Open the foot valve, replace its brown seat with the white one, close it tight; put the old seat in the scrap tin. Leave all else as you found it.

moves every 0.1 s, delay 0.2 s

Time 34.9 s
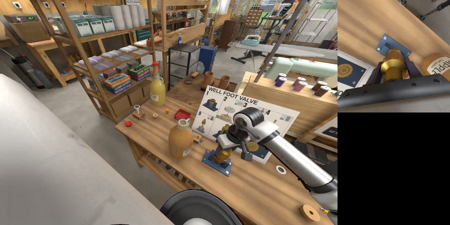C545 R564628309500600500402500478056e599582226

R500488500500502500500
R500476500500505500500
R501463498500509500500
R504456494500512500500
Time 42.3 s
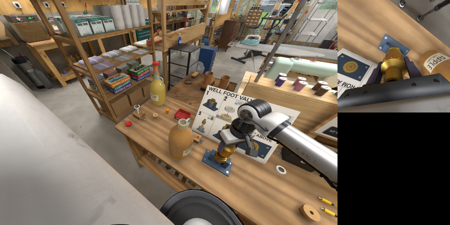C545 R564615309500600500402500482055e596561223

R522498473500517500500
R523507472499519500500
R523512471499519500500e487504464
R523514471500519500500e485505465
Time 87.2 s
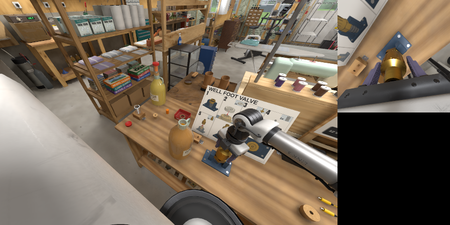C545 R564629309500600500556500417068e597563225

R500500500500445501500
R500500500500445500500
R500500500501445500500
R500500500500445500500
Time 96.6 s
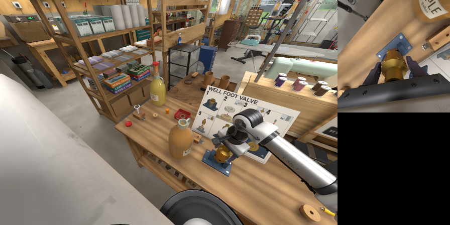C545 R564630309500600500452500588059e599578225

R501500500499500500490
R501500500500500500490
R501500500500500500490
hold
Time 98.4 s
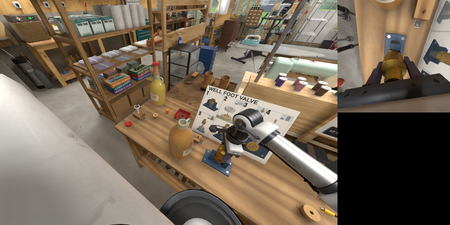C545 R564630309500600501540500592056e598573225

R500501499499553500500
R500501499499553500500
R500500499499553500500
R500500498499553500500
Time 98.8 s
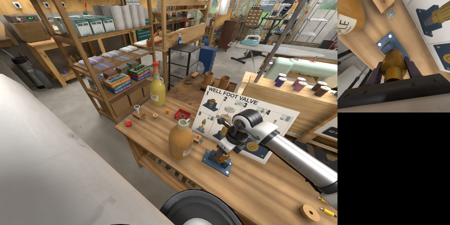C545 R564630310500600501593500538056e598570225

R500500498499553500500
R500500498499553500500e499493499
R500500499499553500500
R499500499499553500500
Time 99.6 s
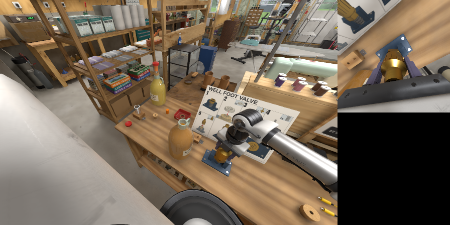C545 R564630310501600501541500409056e596562225

R499500499499553500500e498490501
R499500499499552500500
R499500499499550500500
R499500500499539500500
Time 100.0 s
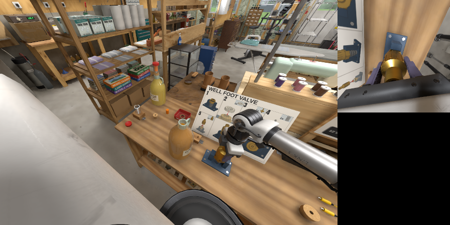C545 R564630309500600500466501406056e595557225

R499500500499526500512
R499500500499513500500
hold
hold
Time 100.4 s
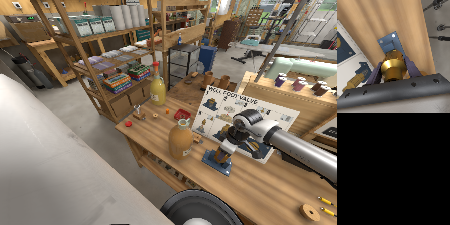C545 R564630309500600501425501434056e594553225

R500500500499500500500
hold
R500500500500498500500
R500500500500486500500
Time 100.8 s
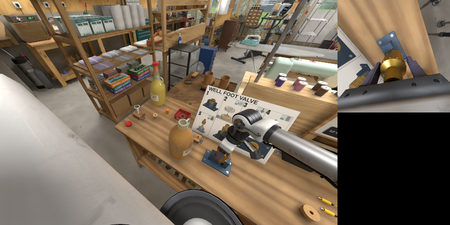C545 R564630309500600500423500436068e594553226

R500500500500472500500
R500500500500459501500
R500500500500450501500e504516499
R500500500501446500500
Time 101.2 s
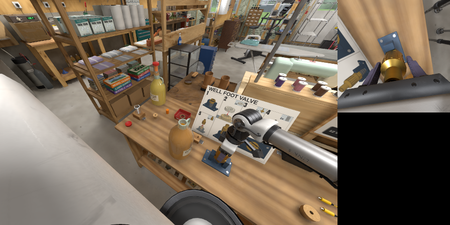C545 R564630309500600500444500417068e595556226

R500500500501445500500
R500500500500445500500
R500500500500445500500
R500501500500445500500
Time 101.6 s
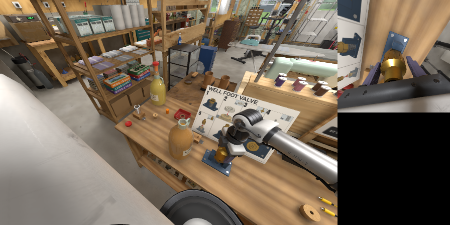C545 R564630309500600500519500402068e596561225

R500500500500445500500
R500500500500445500500
R500500500501445501500e502515498
R500500500500445501500
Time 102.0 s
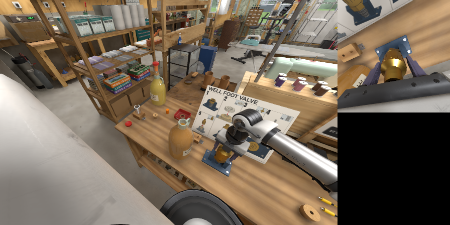C545 R564630309500600500584500445068e597565225

R500500500500445500500
R500500500500445500500
R500500500500445500500
R501500500500445500500
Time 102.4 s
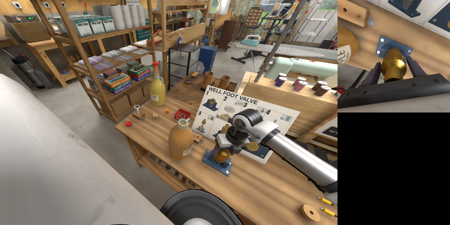C545 R564630309500600500597500522068e598570225

R500500500500445500500
R500500500500445501500
R500500500500445501500
R500500500500445500500
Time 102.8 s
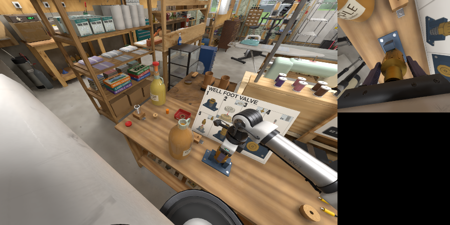C545 R564630309500600500552500586068e598573225

R500500500500446500500e501510501
R500500500500453500500
R500500500500464500500
R500500500500479500500
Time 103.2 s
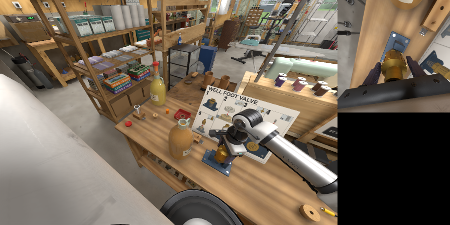C545 R564630309500600500476500597068e599577226

hold
hold
R500500500500501500460
R500500500500500500460
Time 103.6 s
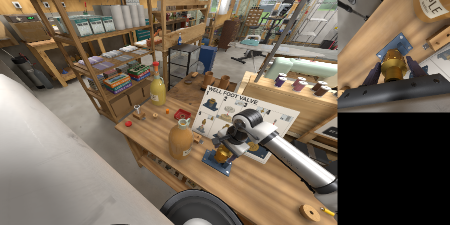C545 R564630309500600500452500588068e599577226

R500500500500500500460
hold
hold
R500500499500500500460
R500500499500500500490
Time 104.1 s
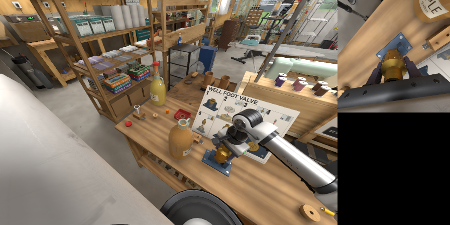C545 R564630309500600500452500588055e599577226

R500500499500500500490
R500500499500500500490
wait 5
R500501499500508500500
R500501499500519500500
R500501499500534500500
R500501499500547500500
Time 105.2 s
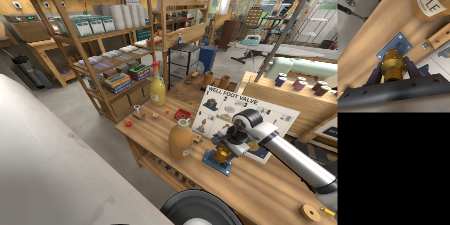C545 R564630309500600500463500593055e599577226

R500501499500553500500
R500501499500554500500e499495500
R500501499500555500500
R500501499500555500500
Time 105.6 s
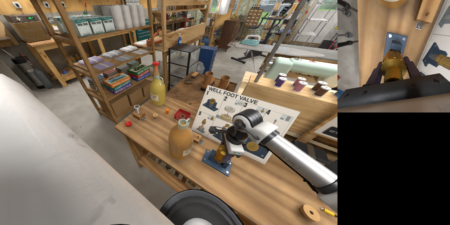C545 R564630309500600500533500594055e598574225

R500501499500555500500
R500501499499555500500
R500501499499555500500e499493501
R500500499499554500500
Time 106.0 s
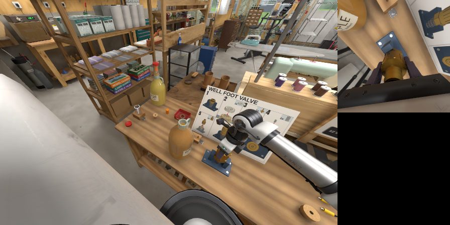C545 R564630309500600500591500542055e598571225

R500500499499554500500
R500500499499555500500
R500500499499555500500e499492501
R500500499499554500500
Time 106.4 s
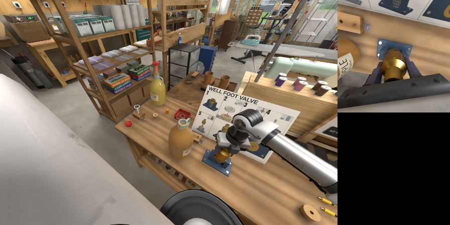C545 R564630309500600501594500465055e597567225

R500500499499554500500
R500500499499554500500
R500500499499554500500
R500500499499554500500
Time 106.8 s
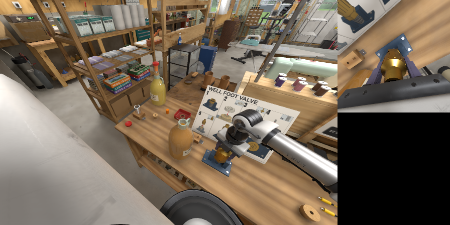C545 R564630309500600501541500409055e597563225

R500500499499550500500e498491502
R500500499499545500500
R500500499499539500500
R499500499499534500500
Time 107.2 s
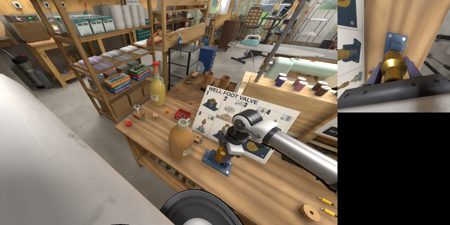C545 R564630309500600501470501404055e596558225

R499500499499528501500
R500500499499525501500
R500500499499522500500
R500500499499517500500
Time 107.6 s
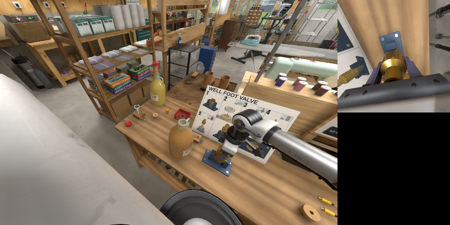C545 R564630309500600501435500424056e595555225

R499501499499510500500
R499501499499505500500
hold
hold
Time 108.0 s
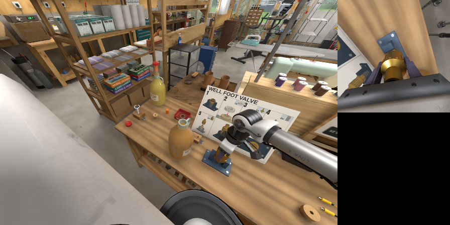C545 R564630309500600501425501434055e594554226

R500500499499502500519
hold
hold
R500500499500501501500
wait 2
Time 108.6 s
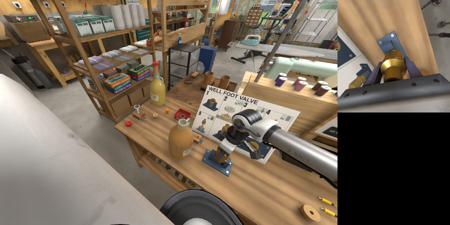C545 R564630309500600500424500435071e594554225

R500499500
R500491500
R500479500e497493497
R500464500e494487496
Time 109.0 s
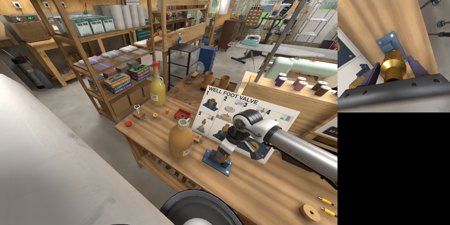C545 R564630309500600500424500435074e594553225

R500453500500500500535e492482494
R500447500e491480495
R500448499e491482496
R500459499
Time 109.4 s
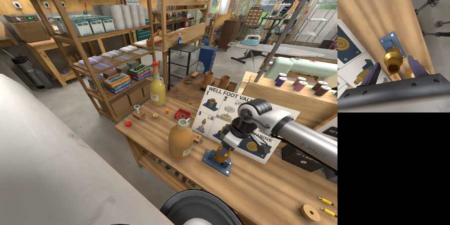C545 R564613309500600501424500435074e591547223

R500472500499500500500
R501485501
hold
R500500500
